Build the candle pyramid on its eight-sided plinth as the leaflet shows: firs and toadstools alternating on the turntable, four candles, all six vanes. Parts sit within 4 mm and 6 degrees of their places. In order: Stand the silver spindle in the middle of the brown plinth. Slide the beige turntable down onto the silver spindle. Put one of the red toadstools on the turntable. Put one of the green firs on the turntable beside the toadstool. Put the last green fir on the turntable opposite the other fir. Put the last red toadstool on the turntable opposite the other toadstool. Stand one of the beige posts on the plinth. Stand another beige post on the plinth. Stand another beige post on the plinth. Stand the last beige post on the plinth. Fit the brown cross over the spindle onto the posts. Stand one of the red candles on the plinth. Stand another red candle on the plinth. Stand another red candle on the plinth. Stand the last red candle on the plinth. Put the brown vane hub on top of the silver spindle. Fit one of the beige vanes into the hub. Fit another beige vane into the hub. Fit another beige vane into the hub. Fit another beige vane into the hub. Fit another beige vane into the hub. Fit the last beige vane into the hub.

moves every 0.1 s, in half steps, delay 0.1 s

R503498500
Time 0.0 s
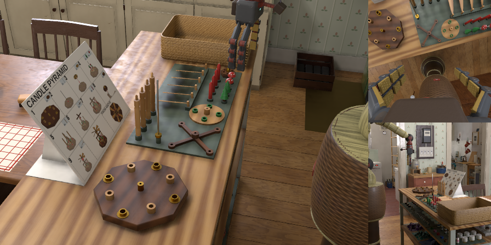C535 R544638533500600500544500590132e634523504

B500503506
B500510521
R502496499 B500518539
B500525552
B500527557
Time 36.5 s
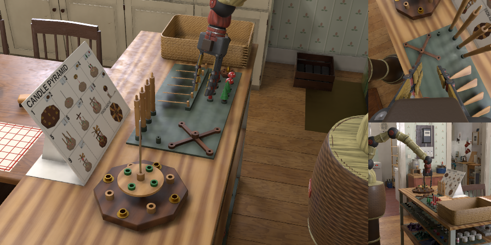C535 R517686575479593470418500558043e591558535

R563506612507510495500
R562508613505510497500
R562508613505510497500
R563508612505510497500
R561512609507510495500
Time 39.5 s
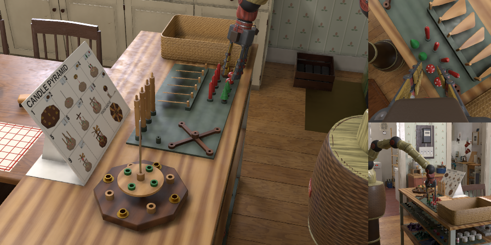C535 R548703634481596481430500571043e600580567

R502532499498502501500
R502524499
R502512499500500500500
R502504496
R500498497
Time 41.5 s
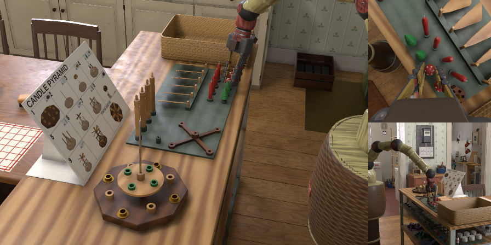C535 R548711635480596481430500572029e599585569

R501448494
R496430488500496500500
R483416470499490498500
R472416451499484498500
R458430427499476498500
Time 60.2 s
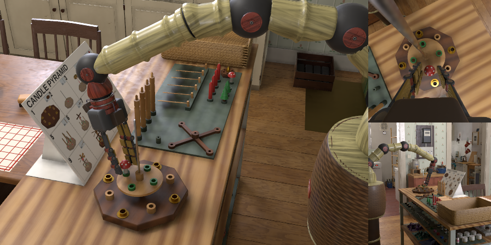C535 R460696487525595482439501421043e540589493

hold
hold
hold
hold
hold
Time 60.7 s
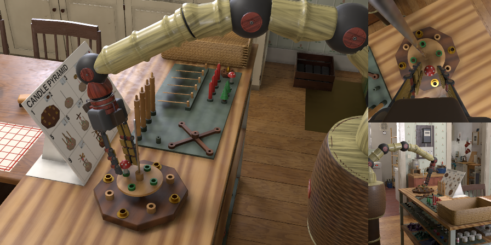C535 R460696487525595482439501421043e540589493

hold
hold
hold
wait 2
R504486502
R504472502
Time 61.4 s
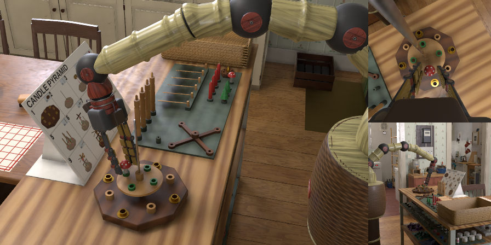C535 R460696487525595482439501421043e540589493

R504450502
R506436505501502502500
R518432522501510502500
R532442541500520500500
R547458565498530501500
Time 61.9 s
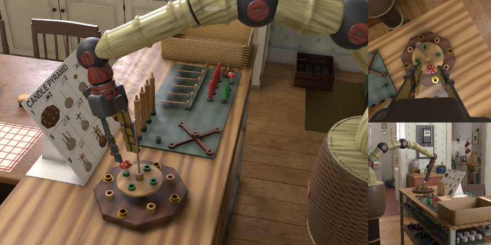C535 R461684489524595482436501423043e544580493

R558476584498536501500
R566490593500540500500
R566500593500542500500
R565504591500544500500
R566504593502544499500
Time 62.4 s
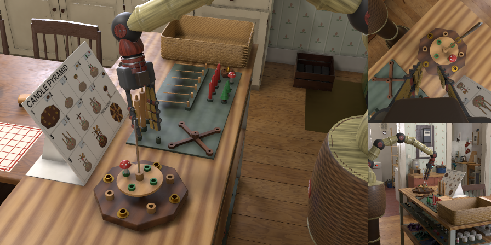C535 R476679510515595474414500449043e558566505

R565502594502542499500
R566504593502542499500
R566504595502544499500
R568504594502544499500
R565504594503542500500
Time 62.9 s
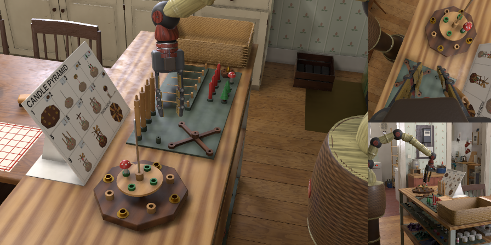C535 R493681536504595470401500487043e571559518

R565504591503542500500
R565504591502542499500
R565504591502542499500
R565504591502544499500
R565504591502544499500
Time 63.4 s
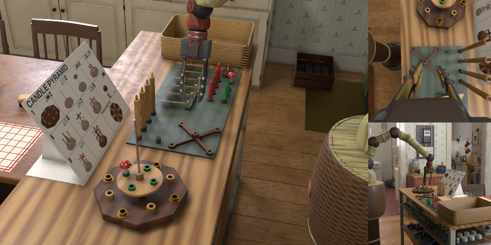C535 R510683561492596472404500527043e583556528

R565504591502542499500
R565504591503542498500
R565504591503544498500
R564506589502544499500
R564510589502542499500
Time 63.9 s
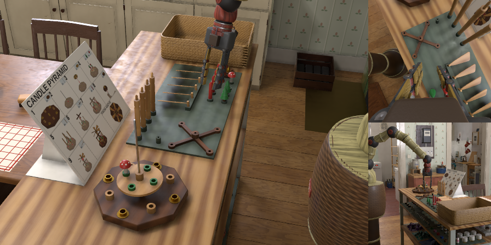C535 R527685587482596478423500563043e594556538

R561518585503540498500
R550532570503534498500
R537540552503526500500
R522540531503514500500
R511532512502506499500
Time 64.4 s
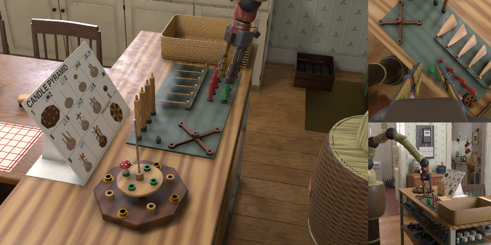C535 R541693608476596485448500585043e600561548

R506520501
R503508498
hold
R502498496
Re498510497
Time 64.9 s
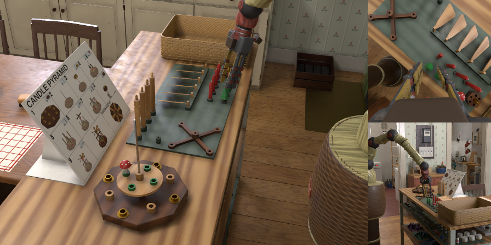C535 R542698610476596486450500587043e600564551

hold
hold
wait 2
R499496496
R500496493
hold
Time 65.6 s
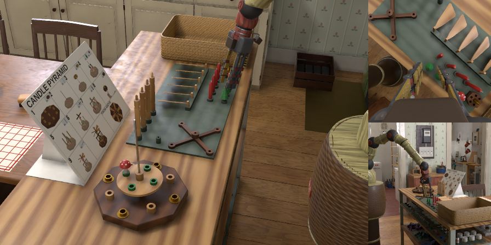C535 R542698610476596486450500587043e600564550

hold
hold
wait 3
R500508497
R500522497
R500544497
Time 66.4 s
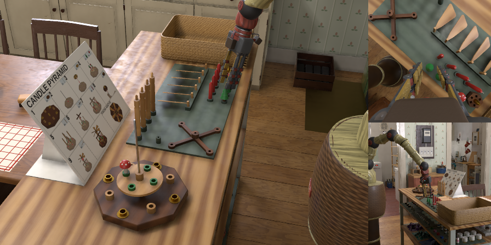C535 R542699610476596487450500587043e600564550

R500558497
R501558494500502500500
R500542497
R502522499
R503508498
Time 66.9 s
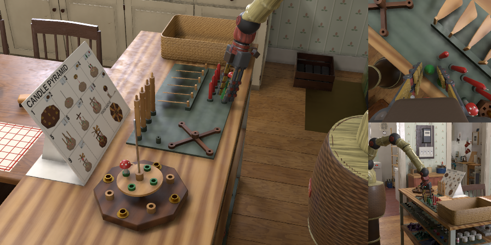C535 R541713610476596486451500587043e597572555

R502500496
hold
hold
R502496499500500500460
R502496499500500500460
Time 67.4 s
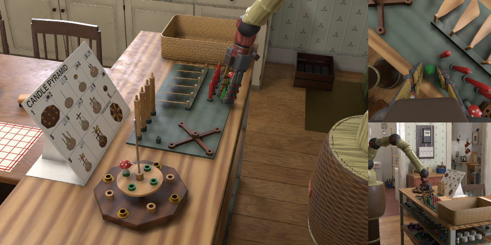C535 R541714610476596487451500587043e597573555

R502496499501500502460
R502496496
R502496496500500500500
R500496497500500500460
hold
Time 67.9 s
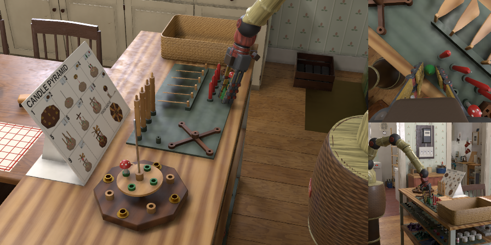C535 R541714610476596487451500587031e597573555

hold
hold
hold
hold
hold
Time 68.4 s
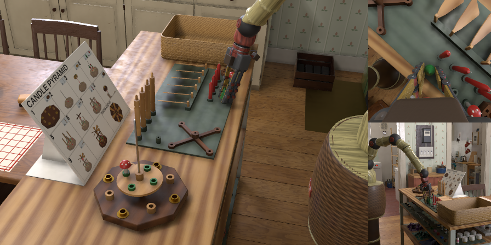C535 R541714610475596487451499587029e597573555

R503486498
R502472496
R497448490500504500500
R489430478500508500500
R476420453500518500500
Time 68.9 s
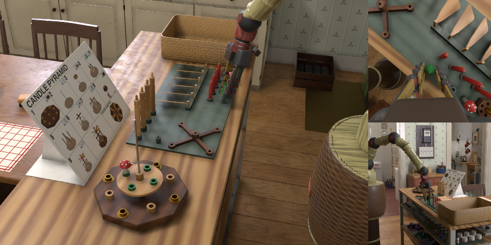C535 R541707609475596487453499588029e598569553

R462422429500526500500
R453430413499534498500
R448438407499538498500
R447446405500538500500
R447448402498538501500
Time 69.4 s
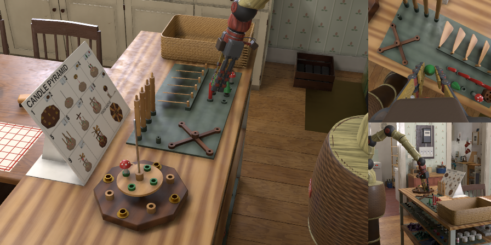C535 R531690591473596495476499597029e599553534

R447448402498540501500
R447446402498540501500
R447448402498538501500
R447450402500538500500
R446448404500540500500
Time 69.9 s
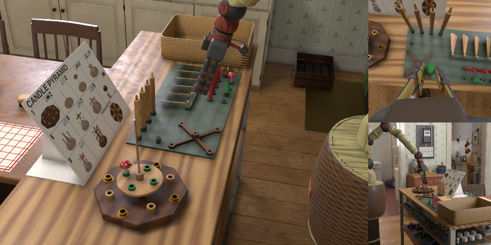C535 R515676562473596506516498599029e599542514

R446448401498542501500
R447448402498540501500
R447448402498540501500
R447448405498540501500
R447450405498542501500
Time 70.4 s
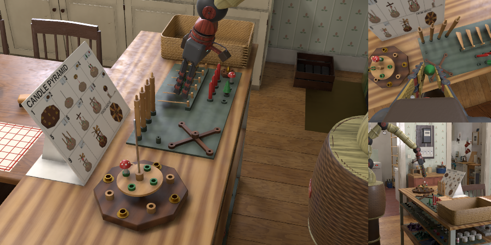C535 R502664538476596515547498588029e599536499

R448450404498542501500
R448450404498540501500
R447448405498540501500
R447450405498540501500
R448450407500540500500
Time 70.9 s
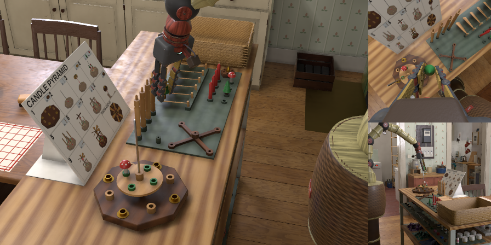C535 R486650509484596524579498561029e592537488

R450450406500540500500
R448452404498540501500
R450460406498538501500
R455484417498536501500
R462512429498532501500
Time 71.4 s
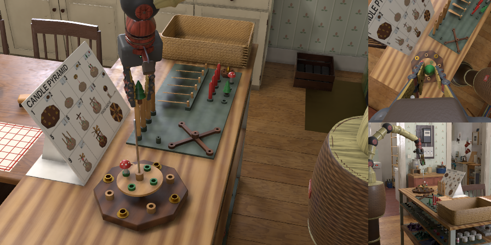C535 R472638483494596528596498529029e579542478

R470550445498524501500
R480580462500516500500
R490608480500508500500
R498622494500504503500
R506628501
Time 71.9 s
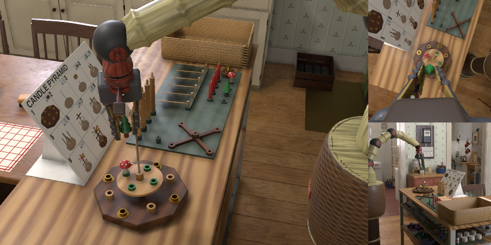C535 R465658471500596529599497512029e564555470

R505624504
R505610504
R504594502
R504568502
R504544502
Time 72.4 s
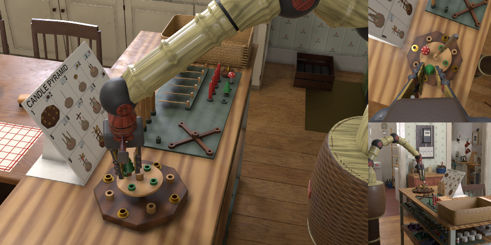C535 R465688471499596529599497512029e556567468

R504522502
R504510502
hold
R502498503
hold
hold
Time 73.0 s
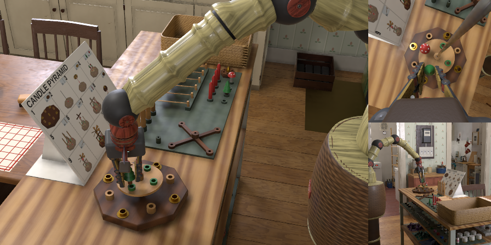C535 R465694471498596529599498512029e554570468

hold
hold
R505496504
R503496505
R503496505
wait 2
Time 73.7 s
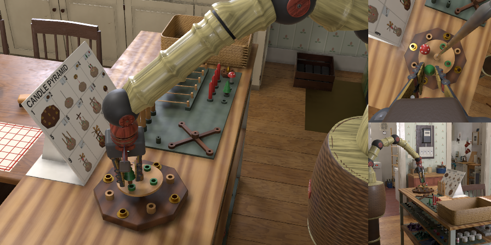C535 R465694471498596529599498512029e554570469

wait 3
R507500503
R508502504498500501500
R507506503
R504504502
R504504502
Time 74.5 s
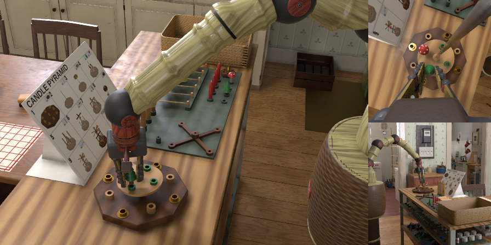C535 R466695472498596528599499512029e554570469

R503502500
R503504500
R503504500
R504506502
R504508502
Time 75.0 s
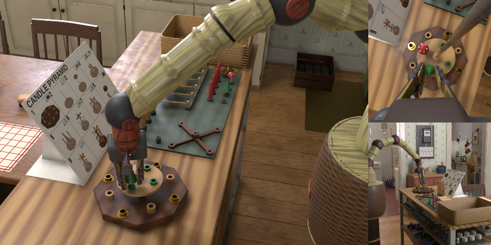C535 R466697471498596528599498512029e553571469

R502506503
hold
hold
hold
R507496500
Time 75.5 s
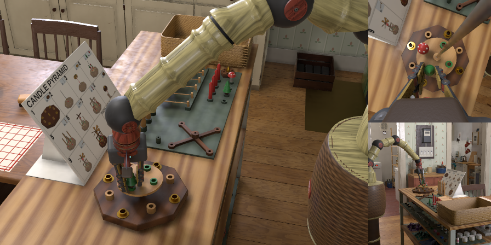C535 R466699472498596528599498512029e553572469

R510498500500500503514
hold
hold
hold
hold
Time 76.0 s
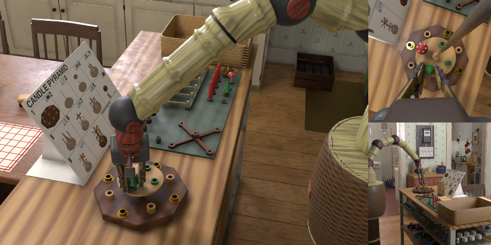C535 R467699472497596528599500512031e554571469

hold
hold
hold
hold
R503496500
